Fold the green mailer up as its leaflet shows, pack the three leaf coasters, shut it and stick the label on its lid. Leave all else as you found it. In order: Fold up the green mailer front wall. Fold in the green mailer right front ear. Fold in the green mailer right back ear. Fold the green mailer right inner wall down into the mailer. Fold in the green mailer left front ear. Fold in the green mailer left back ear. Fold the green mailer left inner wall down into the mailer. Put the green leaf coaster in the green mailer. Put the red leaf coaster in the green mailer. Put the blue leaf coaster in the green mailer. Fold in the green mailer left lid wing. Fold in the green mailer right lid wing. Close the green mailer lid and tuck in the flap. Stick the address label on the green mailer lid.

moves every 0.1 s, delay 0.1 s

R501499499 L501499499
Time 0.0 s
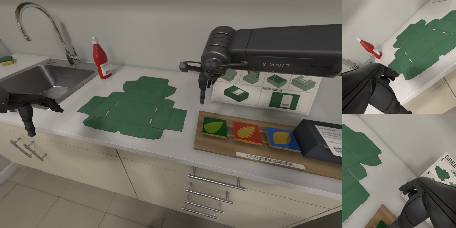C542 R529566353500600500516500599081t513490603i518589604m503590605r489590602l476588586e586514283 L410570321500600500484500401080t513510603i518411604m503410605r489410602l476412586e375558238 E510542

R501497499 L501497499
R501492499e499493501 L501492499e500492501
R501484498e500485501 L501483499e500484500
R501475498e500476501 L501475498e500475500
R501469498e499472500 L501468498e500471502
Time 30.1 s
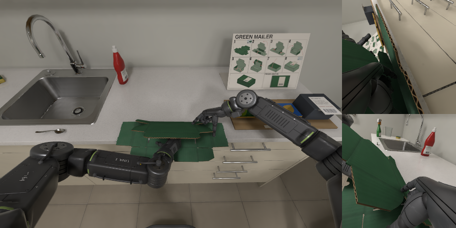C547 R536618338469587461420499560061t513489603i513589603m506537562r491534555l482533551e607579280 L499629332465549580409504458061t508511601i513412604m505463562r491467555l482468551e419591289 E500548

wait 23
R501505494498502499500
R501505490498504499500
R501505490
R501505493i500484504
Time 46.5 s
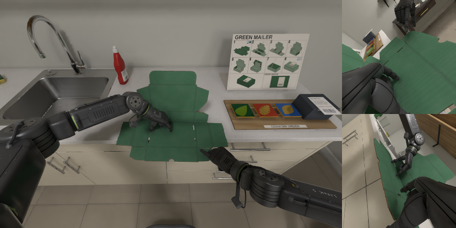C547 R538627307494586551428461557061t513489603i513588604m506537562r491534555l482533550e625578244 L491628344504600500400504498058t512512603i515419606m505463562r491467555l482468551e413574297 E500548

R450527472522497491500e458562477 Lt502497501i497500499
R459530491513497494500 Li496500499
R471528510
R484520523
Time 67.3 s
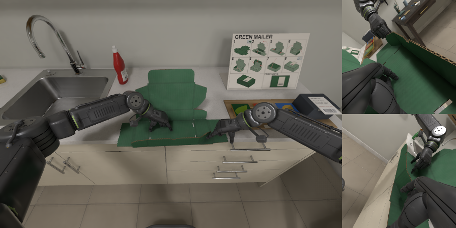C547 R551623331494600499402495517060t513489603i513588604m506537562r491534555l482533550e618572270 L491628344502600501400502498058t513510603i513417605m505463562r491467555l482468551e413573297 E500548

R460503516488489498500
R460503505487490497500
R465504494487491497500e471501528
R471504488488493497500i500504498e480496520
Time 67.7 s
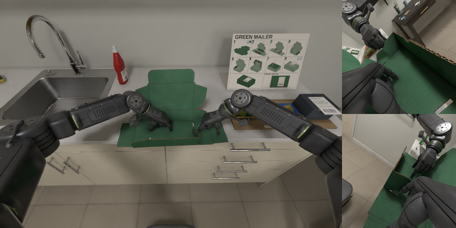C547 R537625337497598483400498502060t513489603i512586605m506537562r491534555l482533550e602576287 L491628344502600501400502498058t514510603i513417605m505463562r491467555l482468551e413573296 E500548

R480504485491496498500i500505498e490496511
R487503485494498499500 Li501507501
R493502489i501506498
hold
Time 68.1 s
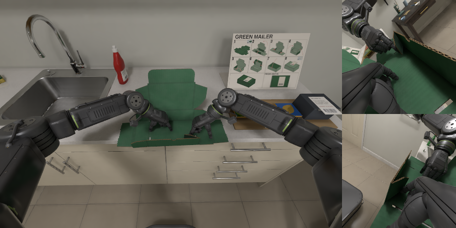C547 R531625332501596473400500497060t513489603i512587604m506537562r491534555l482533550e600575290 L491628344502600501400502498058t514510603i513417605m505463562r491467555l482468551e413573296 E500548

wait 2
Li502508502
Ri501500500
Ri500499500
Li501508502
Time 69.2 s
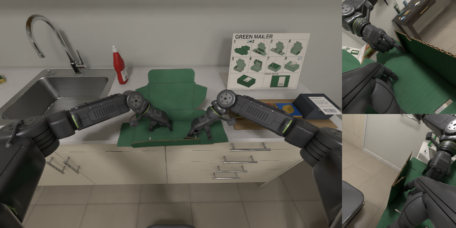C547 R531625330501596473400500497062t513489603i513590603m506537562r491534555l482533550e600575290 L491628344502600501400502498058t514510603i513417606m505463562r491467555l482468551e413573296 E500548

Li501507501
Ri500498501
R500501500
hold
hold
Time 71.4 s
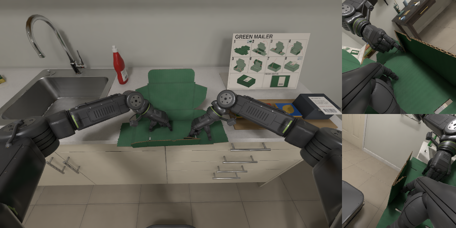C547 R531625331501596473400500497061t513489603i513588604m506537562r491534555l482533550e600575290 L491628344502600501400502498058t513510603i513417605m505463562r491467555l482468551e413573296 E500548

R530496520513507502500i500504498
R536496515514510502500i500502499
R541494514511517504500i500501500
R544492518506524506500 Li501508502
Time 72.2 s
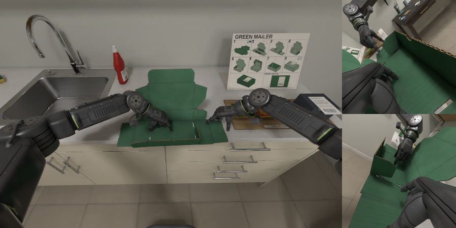C547 R556621349483598493408487536061t513489603i513589604m506537562r491534555l482533550e612572279 L491628344502600501400502498058t513510603i513416605m505463562r491467555l482468551e413573296 E500548

R515499547499515507500
R500503544499511507500
R479505531499506505500
R467504513
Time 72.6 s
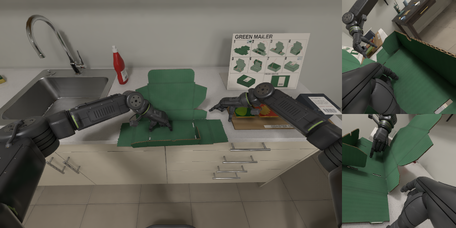C547 R559621363475597495415481549061t513489603i513589604m506537562r491534555l482533550e607574284 L491628344502600501400502498058t514510603i513417605m505463562r491467555l482468551e413573296 E500548

R470502488500500500500
R481500469501498499500
R487500460503497499500e527495473
R485501459505497497500
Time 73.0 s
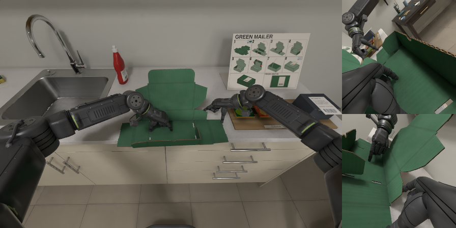C547 R550622358475597495415480549061t513489603i513589604m506537562r491534555l482533550e606576284 L491628344502600501400502498058t514510603i513416605m505463562r491467555l482468551e413573296 E500548

R475504465508496492500
R467505472511496487500
R461505483515495483500
R459506493517495481500i501500500
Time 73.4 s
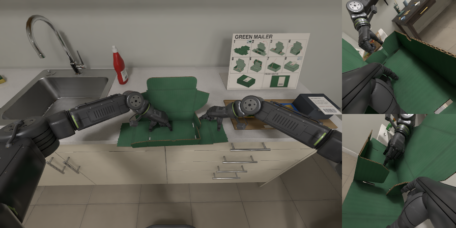C547 R543623347485599505411484544061t513489603i512588604m506537562r491534555l482533550e612573278 L491628344502600501400502498058t514510603i513417605m505463562r491467555l482468551e413573296 E500548

R462505504519494479500i501501500
R467504512521494478500
R474502516521495478500
R482501517519496481500i500502499
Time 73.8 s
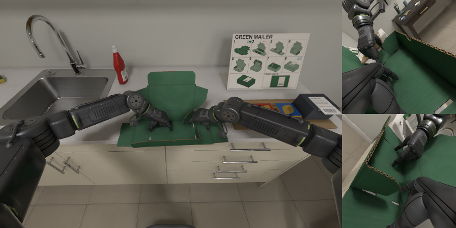C547 R531625349508596527407498536061t513489603i513588604m506537562r491534555l482533550e608573284 L491628344502600501400502498058t514510603i513417605m505463562r491467555l482468551e413573296 E500548

R490500512513498487500
R496500507507499493500
Ri499504499
hold
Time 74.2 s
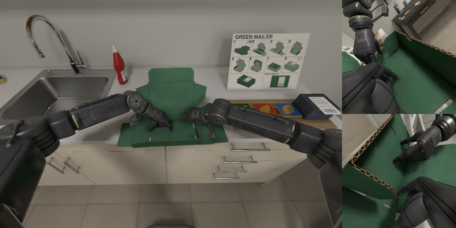C547 R528625353521589541406507533060t513489603i513586605m506537562r491534555l482533550e602574288 L491628344502600501400502498058t514510603i513416605m505463562r491467555l482468551e413573296 E500548

Ri499505498
hold
hold
R502501499498500502500
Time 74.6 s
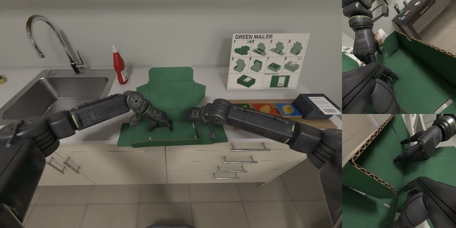C547 R528625353521589541406507533062t513489603i513591603m506537562r491534555l482533550e602574288 L491628344502600501400502498058t514510603i513416605m505463562r491467555l482468551e413573296 E500548

R513500489486503514500
R526498480475506526500i499500500
R536495482471507531500i500499500
R542493489475507528500i500498501
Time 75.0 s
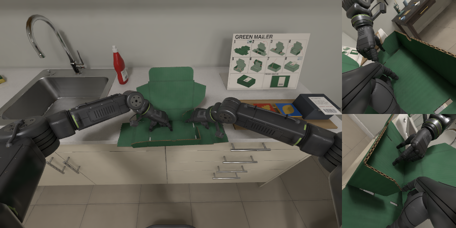C547 R534625347502598520408494538062t513489603i512591603m506537562r491534555l482533550e609572282 L491628344502600501400502498058t514510603i513416605m505463562r491467555l482468551e413573296 E500548

R550492491484506522500
R559492486492506518500
R564494477499506515500
R563497469503508515500
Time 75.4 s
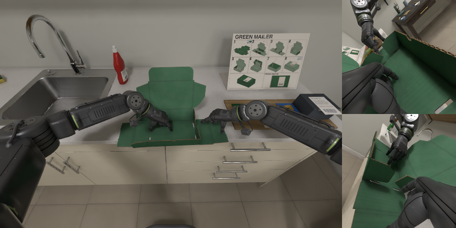C547 R549622343481598507413480545061t513489603i512590603m506537562r491534555l482533550e616571273 L491628344502600501400502498058t514510603i513416605m505463562r491467555l482468551e413573296 E500548

R552503463508510515500
R541508458512512515500
R530512459513512513500
R520513468511510511500e510491457
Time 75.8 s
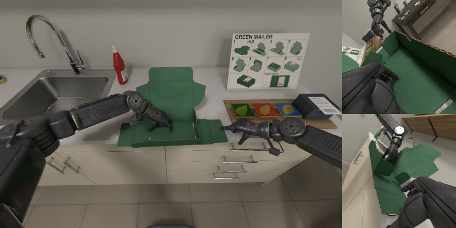C547 R566623331465592520424460551061t513489603i512590604m506537562r491534555l482533550e627566253 L491628344502600501400502498058t514510603i513417605m505463562r491467555l482468551e413573297 E500548

R510513478509507509500e502510467
R507513484508505509500e497525466
R507512485508505508500e493532464
R509512485507506508500e491531463
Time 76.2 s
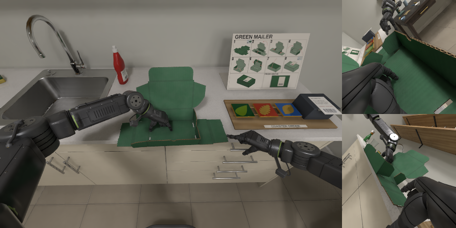C547 R570626323457584533434446552061t513489603i512590604m506537562r491534555l482533550e629567239 L491628344502600501400502498058t513510603i513416605m505463562r491467555l482468551e413573297 E500548

R508512485507505508500e488532464
R506510488506504506500
hold
R501503498
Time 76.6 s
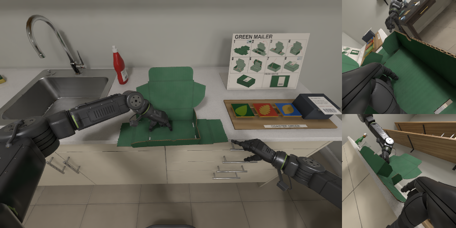C547 R573629319453577542442437551061t513489603i512590604m506537562r491534555l482533550e625577228 L491628344502600501400502498058t513510603i513417605m505463562r491467555l482468551e413573297 E500548

hold
hold
hold
hold
hold
R499500502
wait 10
Li502508502
hold
hold
hold
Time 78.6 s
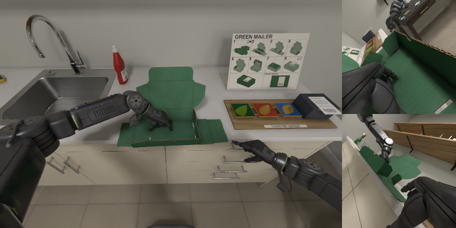C547 R573630318452577543442436551061t513489603i512590604m506537562r491534555l482533550e625579226 L491628344502600501400502497058t513510603i513417605m505463562r491467555l482468551e413573297 E500548

hold
Li502507501
hold
hold
hold
hold
Li502508502
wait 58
Li503508502
hold
hold
Re497506496
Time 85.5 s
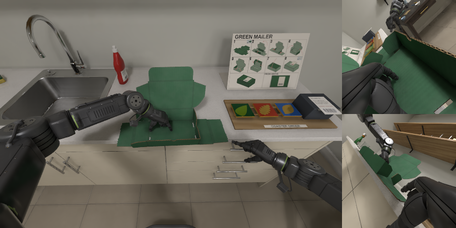C547 R573630318452577543442436551061t513489603i512590604m506537562r491534555l482533550e625579226 L491628344502600501400502497058t514510603i513417605m505463562r491467555l482468551e413573297 E500548

Re491516491
Re485526486
R499500501e480532483
Re475536483 Li502508501
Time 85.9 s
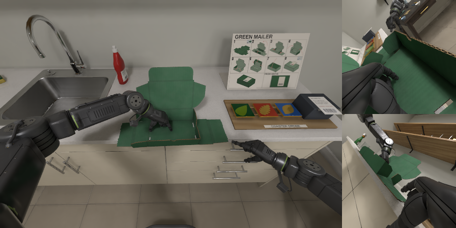C547 R573630318452577543442436550061t513489603i512590604m506537562r491534555l482533550e622583224 L491628344502600501400502497058t514510603i513417605m505463562r491467555l482468551e413573297 E500548

Re470539485
Re465541487
R500507500e465538491
R499516500e471530496
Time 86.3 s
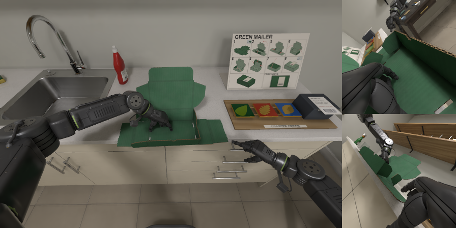C547 R573630318452577543442436550061t513489603i512590604m506537562r491534555l482533550e610599218 L491628344502600501400502497058t514511603i513416605m505463562r491467555l482468551e413573297 E500548

R498527502e478522502
R496534506e482519508
R489530514e486516515 Li502508502
R482519523500501500500e490513521 Li501508502
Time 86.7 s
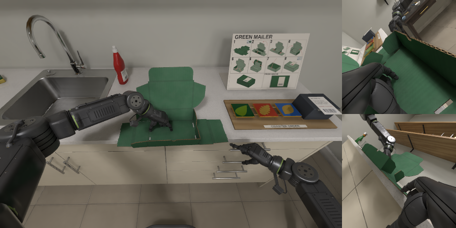C547 R572637319452577543442436550061t513489603i512590604m506537562r491534555l482533550e604605219 L491628344502600501400502497058t514510603i513416605m505463562r491467555l482468551e413573297 E500548

R481499525499501499500
R485479521497501498500
R489464515494498498500
R491456512489496500500
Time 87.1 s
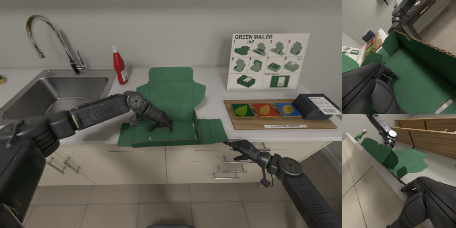C547 R567639326453578542442437551060t513489603i513587605m506537562r491534555l482533550e603607225 L491628344502600501400502497058t513510603i513416605m505463562r491467555l482468551e413573297 E500548

R486453512485497503500i498508497
R479454509482500505500
R470459507481506508500i500503499e527466523 Li502508502
R463466506481513510500e524467521
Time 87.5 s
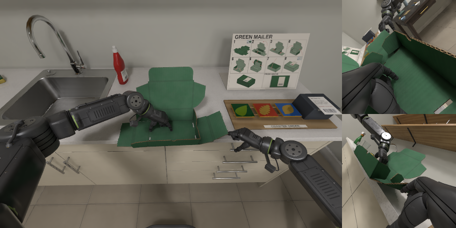C547 R562624329451582528441444559060t513489603i513587604m506537562r491534555l482533550e613598233 L491628344502600501400502498058t513510603i513416605m505463562r491467555l482468551e413573297 E500548

R461477505483519510500i500505498e519471519
R461486503487523509500e507488513
R461490502490524509500e484523501
R460494502492530507500e449564489
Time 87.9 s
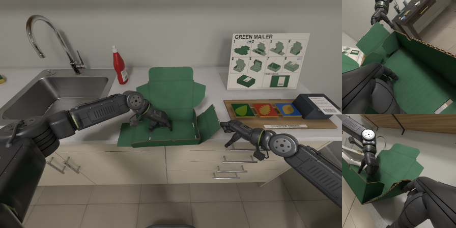C547 R549615330447582522463455581061t513489603i512589604m506537562r491534555l482533550e619590239 L491628344502600501400502498058t513510603i513417605m505463562r491467555l482468551e413573297 E500548

R462497504492537505500i501503499
R468499507493542502500
R473499510495542501500
R479500514497531501500i502501500
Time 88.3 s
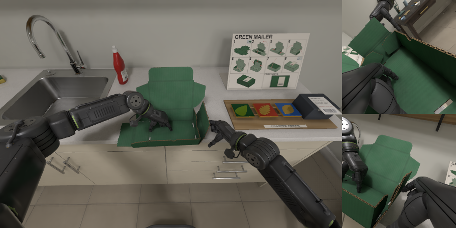C547 R536614331454581535500461592062t513489603i512591603m506537562r491534555l482533550e589617235 L491628344502600501400502497058t513510603i513417605m505463562r491467555l482468551e413573297 E500548

R484501518498518500500
R490502517498505500500
R493502512498496500500i501499500
R495502507498491499500i501498501
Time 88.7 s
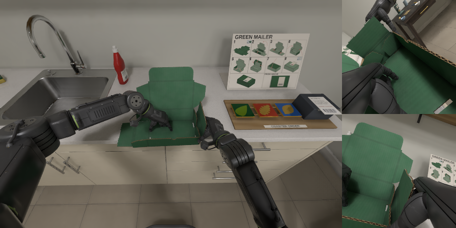C547 R532613336461582542520462591063t512488603i513591603m506537562r491534555l482533550e577622238 L491628344502600501400502497058t513510603i513416605m505463562r491467555l482468551e413573297 E500548

R495502503498489497500t501502501
R494502502498488495500i501498501
R494502500497488494500t501504501
R494503501495488494500t500504501i501497501
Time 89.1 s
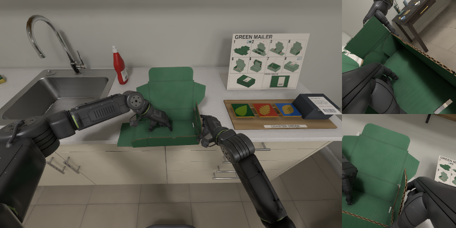C547 R530614337459584536507464593064t514487603i512591603m506537562r491534555l482533550e582620244 L491628344502600501400502497058t513510603i513416605m505463562r491467555l482468551e413573297 E500548

R494504501493490495500t499504501
R494505502491492494500i503495502
R495506503490495494500t498502501i504494503
R496507504491497495500i504493503
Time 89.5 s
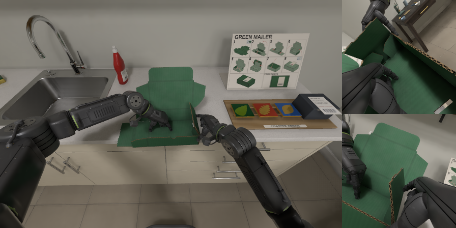C547 R529614337461588528497468595062t514490603i511593602m506537562r491534555l482533550e585618248 L491628344502600501400502497058t513510603i513417605m505463562r491467555l482468551e413573297 E500548

Ri504492503
Ri503491503
Li503508502
Ri502490504
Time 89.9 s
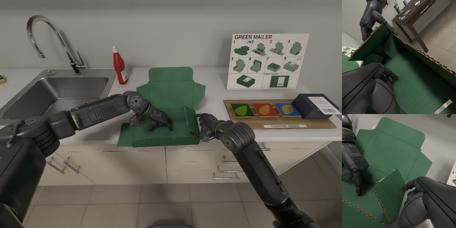C547 R528614337464591523494474596063t513489603i513592602m506537562r491534555l482533550e585617252 L491628344502600501400502497058t513510603i512417605m505463562r491467555l482468551e413573297 E500548

hold
Ri502489504
R497507502
Ri502489503 Li503507501
hold
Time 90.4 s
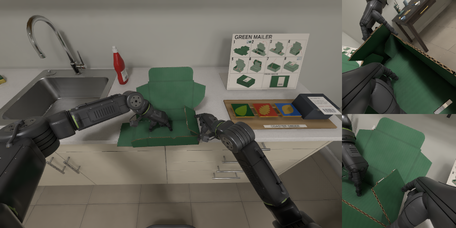C547 R528614337464591523494473596062t513489603i513591603m506537562r491534555l482533550e585617252 L491628344502600501400502497058t513510603i512417605m505463562r491467555l482468551e413573297 E500548

Ri502488504
Li503507502
Ri502487504 Li503508502
Ri502487504
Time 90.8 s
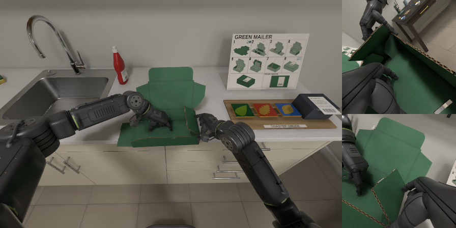C547 R528614337464591523494473596062t513489603i513591603m506537562r491534555l482533550e585617252 L491628344502600501400502497058t513510603i513416605m505463562r491467555l482468551e413573297 E500548

hold
Ri502486504
hold
hold
hold
Rt499503501i502485504
Li503508502
Li504508502
hold
Ri501485504
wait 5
Rt498504501 Li503508502
Ri502485504
hold
hold
Rt499503501
hold
hold
Rt499504501
hold
hold
hold
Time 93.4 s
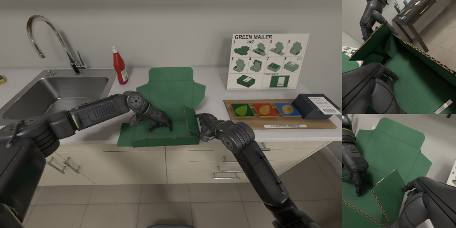C547 R528614337464590523494473596061t512490603i513590603m506537562r491534555l482533550e585617252 L491628344502600501400502497058t513510603i513416605m505463562r491467555l482468551e413573297 E500548

Ri503485504
hold
Rt500503501
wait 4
Rt499504500
hold
hold
Rt499504501
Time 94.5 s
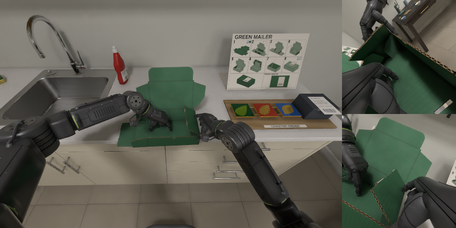C547 R528614337464590523494473596061t513490603i513590603m506537562r491534555l482533550e585617252 L491628344502600501400502497058t513510603i513417605m505463562r491467555l482468551e413573297 E500548

Rt499504501i502485504
hold
hold
Rt499503500
Li502507501
hold
hold
hold
Li502508502
Li503508502
hold
hold
Rt500503501
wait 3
Ri501485504
hold
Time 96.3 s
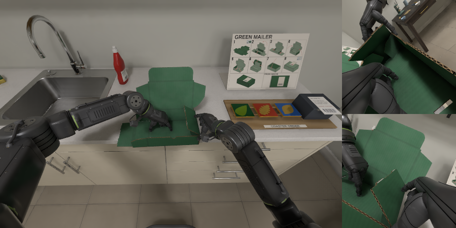C547 R528614337464590523494473596060t513491603i513590603m506537562r491534555l482533550e585617252 L491628344502600501400502497058t513510603i513416605m505463562r491467555l482468551e413573297 E500548

hold
hold
hold
hold
Ri502485504
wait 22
R497507499
R498507498
hold
R498507499t500502500 L498514499i503508502
R497507499i502484504 L499506498
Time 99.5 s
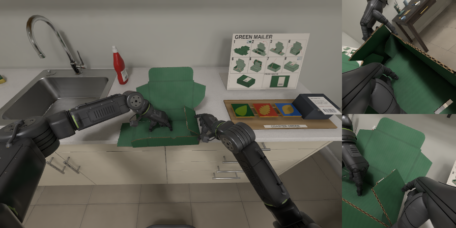C547 R528614337464591523494474596060t513492603i513591603m506537562r491534555l482533550e585617252 L491628344502600501400502497058t514510603i513416605m505463562r491467555l482468551e413573297 E500548

L500497498
Rt500502500 L500487498
Rt500502501 L495478498499498500500
Rt500503501 L474472497497492500500t498502501i499497500
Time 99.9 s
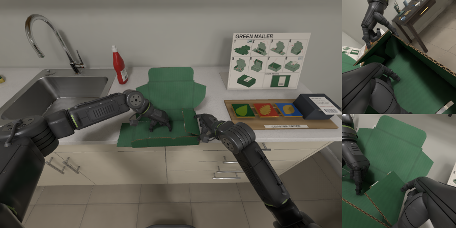C547 R528614336464591522494474596060t513491603i514590603m506537562r491534555l482533550e585616250 L491624343502600500400502497050t516507603i516424607m505463562r491467555l482468551e412571295 E500548

L449472495493484500500t497503500i497490498e461481480
L430474494488478499500t497503500i497489497e452480470
Ri500485503 L422476494485475497500
Rt500502500i499485503 L421479496480472494500
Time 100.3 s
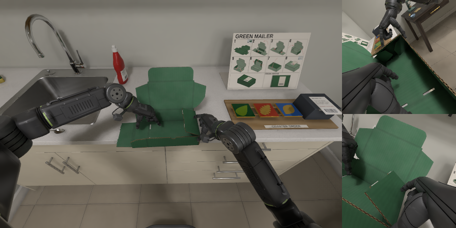C547 R528614336464591522493474596059t513491603i515590604m506537562r491534555l482533550e586617250 L475616341503600492402501479059t513510603i513413605m505463562r491467555l482468551e402567290 E500548

L423483500477471491500
L431488511474471488500
L444493523472472485500
Ri499486503 L468498532472473480500
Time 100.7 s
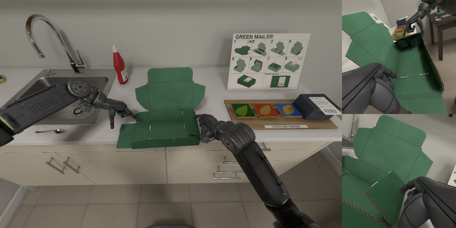C547 R528614336464591522493474596059t513492603i514589603m506537562r491534555l482533550e586617251 L448610343524591467417501444060t513510603i513412604m505463562r491467555l482468551e390564278 E500548

L492502535473475476500
L511504531475476473500
Ri499486503 L522506524476476472500e521523513
L528506518477476471500
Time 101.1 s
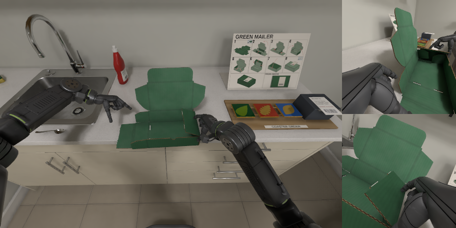C547 R528614336464591522493474596059t513492603i514589603m506537562r491534555l482533550e586616250 L448610352555569454434503425060t513510603i513412604m505463562r491467555l482468551e396569283 E500548

L533504516478477472500i500499500e516531500
L548503512483482478500e519535498
L560502508489488485500
Ri499486503 L550500504495493492500
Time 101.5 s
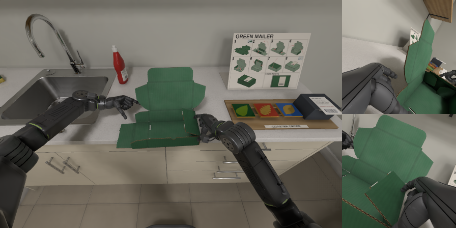C547 R528614336464591522493474596059t513492603i513589603m506537562r491534555l482533550e586616251 L461610358582538458455500411060t513510603i513411604m505463562r491467555l482468551e401578284 E500548

L529499501
hold
Ri498486503
hold
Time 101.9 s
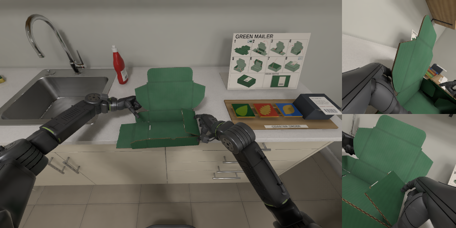C547 R528614336464591522493474596059t513492603i513589603m506537562r491534555l482533550e586616251 L471610359586533461459499409060t513510603i513411604m505463562r491467555l482468551e405583284 E500548

hold
hold
Rt501502500
L502501499
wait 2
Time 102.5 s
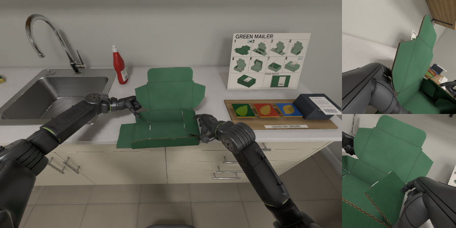C547 R528614336464591522493474596059t513492603i512589603m506537562r491534555l482533550e586616251 L471610359586533461459499409060t513510603i513411604m505463562r491467555l482468551e405583284 E500548

Rt501502501
hold
hold
Ri500487503
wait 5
Rt500502500
hold
hold
Rt500503501
hold
hold
hold
hold
Rt500502500
hold
hold
Ri499486503
hold
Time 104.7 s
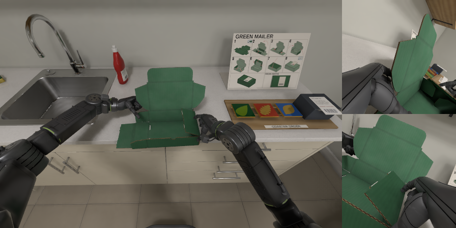C547 R528614336464591522493474596059t513492603i513589603m506537562r491534555l482533550e586616251 L472610359586533461459499409060t513510603i513411604m505463562r491467555l482468551e405583284 E500548

hold
hold
hold
Rt499502500
hold
hold
hold
hold
hold
hold
hold
hold
hold
hold
hold
hold
hold
hold
hold
hold
Rt500502500
hold
hold
Rt500502501
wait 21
L501496487504503504500
R499506498497500500500 L502494475508505508500
